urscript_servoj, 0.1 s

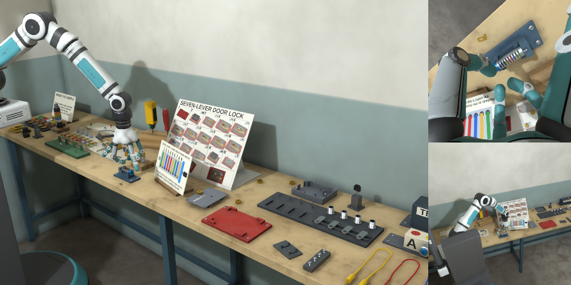R joints 69 48 93 0 39 -58, 268 -537 79, 0 0 -100, 98 -18 0, 23, tips 0 -20 133, 113 -37 129, 12 16 133, -11 16 133, -113 -37 129. Torso joints 748. Base. Camera -876 -1740 750, 77 53 -35, 55 -83 -5
servoj([1.2003, 0.8439, 1.6151, -0.0035, 0.6836, -1.0119])
rq_move(217)
set_thumb([0.000, -0.020, 0.133])
set_index([0.113, -0.037, 0.129])
set_middle([0.012, 0.016, 0.133])
set_ring([-0.011, 0.016, 0.133])
set_little([-0.113, -0.037, 0.129])
set_torso([0.748])
set_base([0.000, 0.000, 0.0000])

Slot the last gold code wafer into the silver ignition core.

servoj([1.2094, 0.8169, 1.6336, 0.0041, 0.6864, -0.9152])
rq_move(209)
set_thumb([0.000, -0.022, 0.133])
set_middle([0.013, 0.018, 0.133])
set_ring([-0.013, 0.018, 0.133])
set_base([0.000, 0.000, 0.0001])
